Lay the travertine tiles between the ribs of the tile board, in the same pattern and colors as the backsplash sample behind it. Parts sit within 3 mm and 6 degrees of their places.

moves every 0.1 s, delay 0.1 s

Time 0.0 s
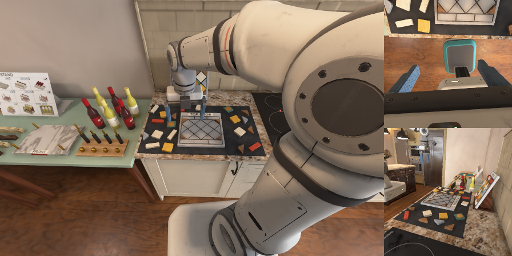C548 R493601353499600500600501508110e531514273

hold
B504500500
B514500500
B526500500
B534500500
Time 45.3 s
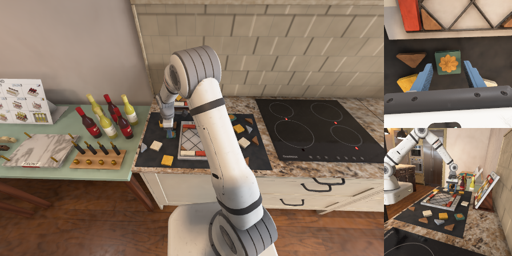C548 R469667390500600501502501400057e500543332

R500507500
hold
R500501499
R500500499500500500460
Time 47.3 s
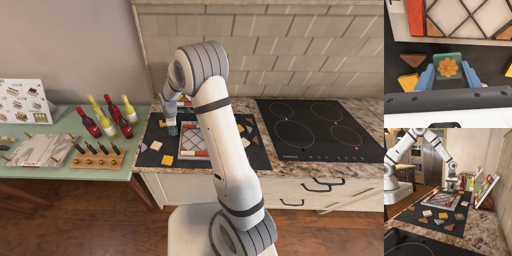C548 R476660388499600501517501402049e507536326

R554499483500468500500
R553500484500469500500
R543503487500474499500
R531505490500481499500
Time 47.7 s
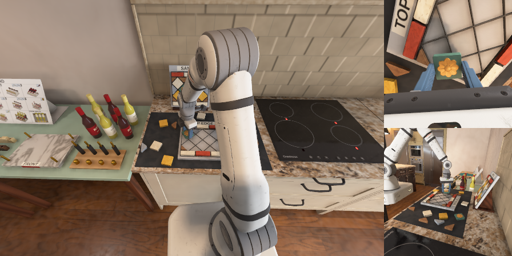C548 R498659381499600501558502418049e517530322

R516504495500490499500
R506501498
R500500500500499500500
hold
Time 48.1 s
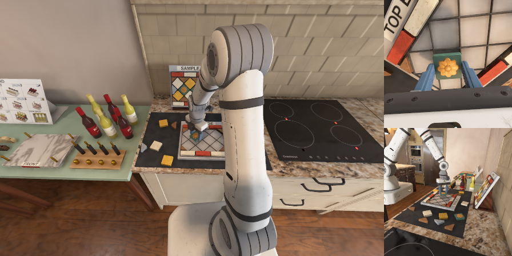C548 R504661379499600501568501427049e519530322

R500499500
R500500499
R499504499
R499509500
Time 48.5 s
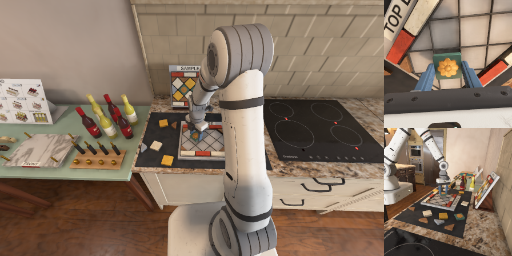C548 R504661379499600501568502427049e519530322

R499513500
R500513500
R500509500
R500505499500500500510
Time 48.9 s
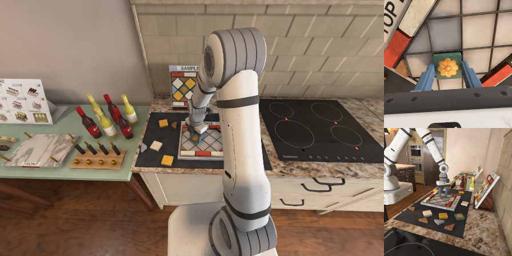C548 R504666379499600501568501427049e518532326

R500501500500500500506
R500500500
hold
hold
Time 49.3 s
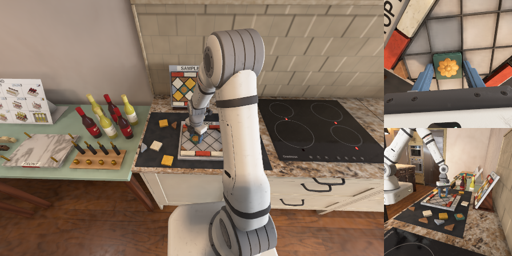C548 R504667379499600501568501427055e518533326

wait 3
R500490500
R498481499500499500503
R488482497500497500500
R475489496500494500500
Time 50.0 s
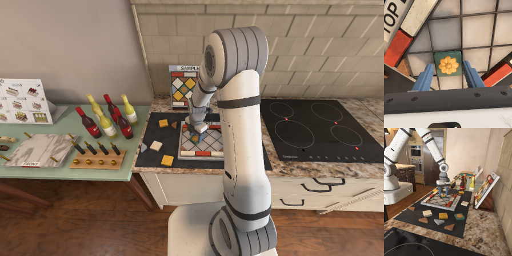C548 R503662379499600501569502428055e518530322

R462496495500491499500
R454499493500489500500
R450500491500488500500
R449500491499488500500
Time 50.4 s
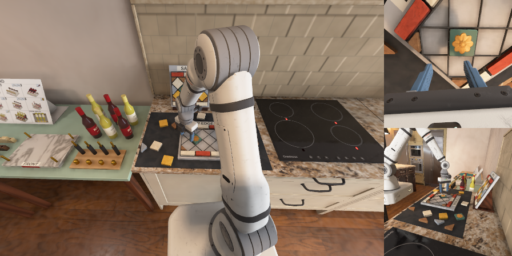C548 R487660376499600501578501437058e509531320

R449500492500488500500
R450500492500488500500
R450500492500488501500
R451501493500488501500
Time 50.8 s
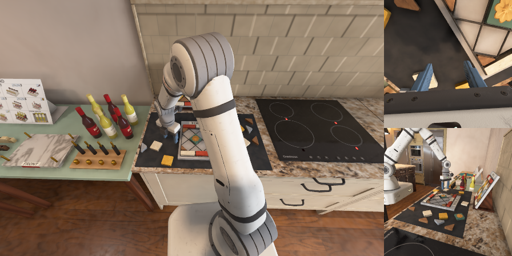C548 R465660373500600501588500452058e499534319

R460507494499490500500
R471512495500493500500
R485510497500496501500
hold
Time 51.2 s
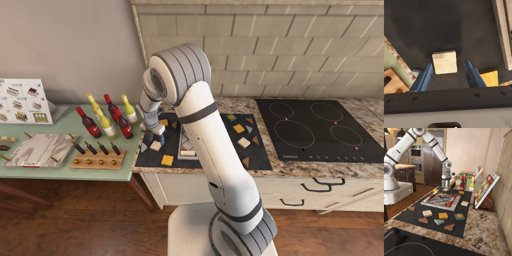C548 R450664371500600500593500464058e491538320

hold
hold
hold
hold
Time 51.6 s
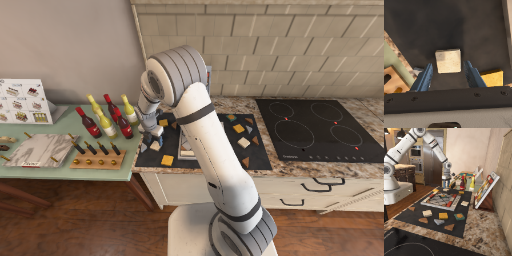C548 R450664371499600500593501465058e491538320

R501506500
R501513500
R501515500
R500512500
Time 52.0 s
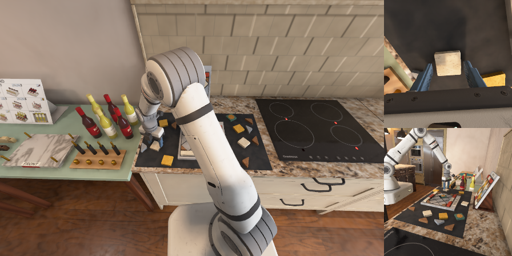C548 R450668371499600500593501464058e490540322

R500507499
R500503499
R500501500
R500500500500501500460
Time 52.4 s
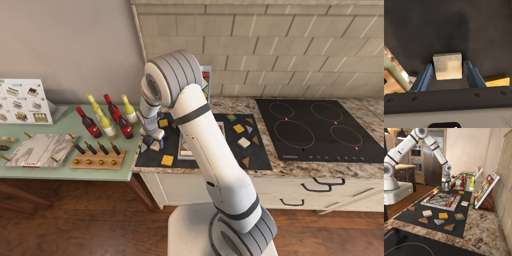C548 R450670371499600500593501464058e489541323

R500500500500501500460
R500500500500500500460
R500500500500500500460
R500500500500500500490
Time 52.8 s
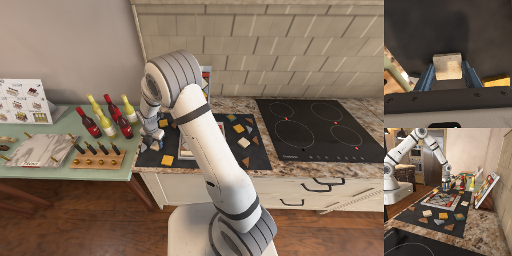C548 R450670371499600500593501464049e489541323

R500500500500500500490
R500500500500500500490
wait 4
R500488500
R503477500500499500500
R515472499500492500500
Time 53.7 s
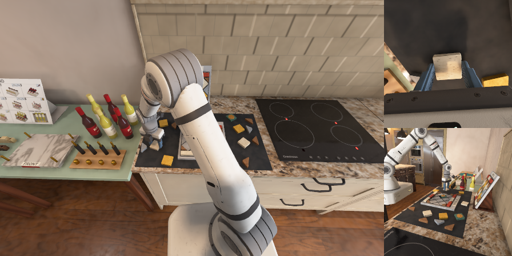C548 R450666371499600500593501464049e491539321

R530476499500485500500
R544485499500478500500
R554494499500473500500
R559499499500470499500
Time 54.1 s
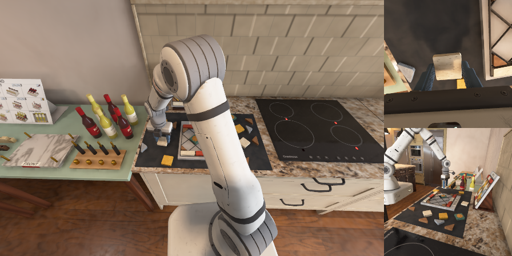C548 R467659370498600500600502493049e502532317

R560500499500469499500
R559500499500469499500
R559500499500470499500
R559500499500470499500
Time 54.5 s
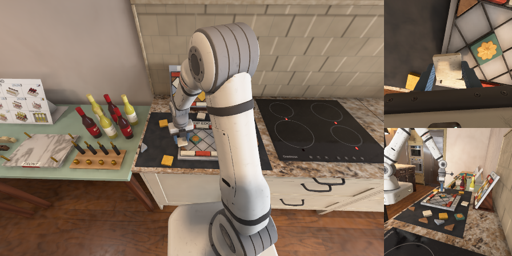C548 R492659370499600500593501536049e514527316

R558500499500471500500
R548503499500475500500
R535505500500482499500
R518504500500490499500
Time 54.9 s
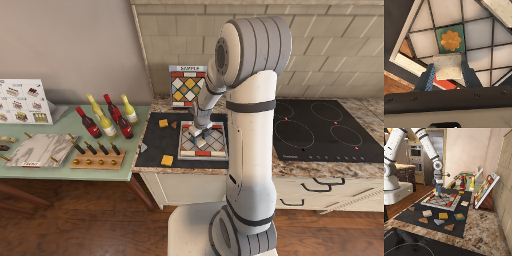C548 R511660369498600500575501566049e523526316

hold
hold
hold
hold
